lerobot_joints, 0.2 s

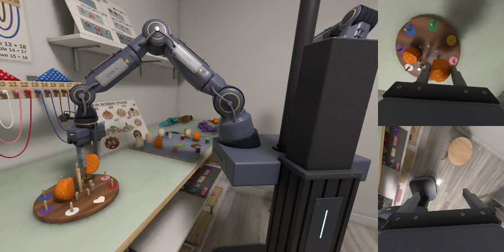R joints 9 7 -2 88 -20 82 -8, 408 -367 372, 0 0 -100, 0 -100 0, 110. L joints 78 32 -26 82 21 50 -43, 17 693 115, -1 0 -100, 91 -40 -1, 49. Torso joints 576. Base. Camera -573 421 378, 97 -12 -23, -11 -99 3
{"right_j1.pos": 8.8, "right_j2.pos": 7.1, "right_j3.pos": -2.0, "right_j4.pos": 87.8, "right_j5.pos": -19.6, "right_j6.pos": 81.8, "right_j7.pos": -8.5, "right_grip.pos": 100, "left_j1.pos": 78.0, "left_j2.pos": 32.0, "left_j3.pos": -26.2, "left_j4.pos": 81.6, "left_j5.pos": 20.9, "left_j6.pos": 50.4, "left_j7.pos": -42.7, "left_grip.pos": 44, "t1.pos": 576.3, "forward.pos": 0.0, "left.pos": 0.0, "turn_left.pos": 0.0}

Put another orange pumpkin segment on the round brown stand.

{"right_j1.pos": 8.8, "right_j2.pos": 7.1, "right_j3.pos": -2.0, "right_j4.pos": 87.8, "right_j5.pos": -19.7, "right_j6.pos": 81.8, "right_j7.pos": -8.5, "right_grip.pos": 100, "left_j1.pos": 79.0, "left_j2.pos": 34.7, "left_j3.pos": -25.1, "left_j4.pos": 81.4, "left_j5.pos": 22.1, "left_j6.pos": 47.9, "left_j7.pos": -43.7, "left_grip.pos": 35, "t1.pos": 576.3, "forward.pos": 0.0, "left.pos": 0.1, "turn_left.pos": 0.0}
